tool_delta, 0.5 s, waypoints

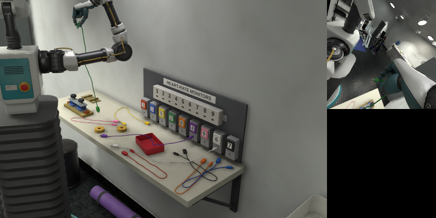R -449 351 1895, -26 96 2, -96 -26 -1, 0, tips 16 36 124, 16 56 125, 6 45 63, -10 43 56, -22 42 51. Base. Camera 1829, 0 41 91, 100 -1 0

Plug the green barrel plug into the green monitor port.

R500500500500500500500t503531485i506472485m500500500r500500500l501500500 B501501480
